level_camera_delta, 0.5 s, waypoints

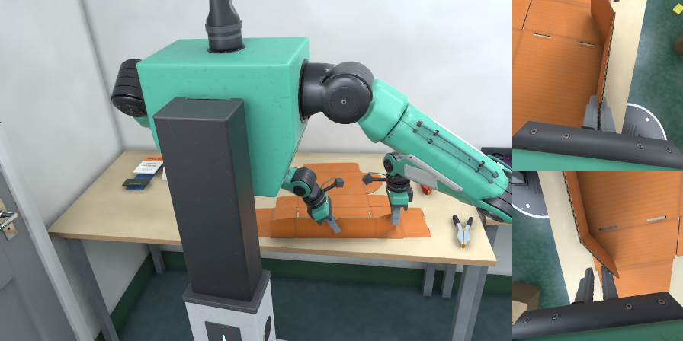R 366 855 1101, 0 100 -1, 12 1 99, 13. L 184 883 1113, 49 87 -4, -12 2 -99, 3. Base. Camera 925, -5 50 87, 100 9 0

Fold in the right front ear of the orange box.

R441500559500500500501 L499500499499501500498 B500500500
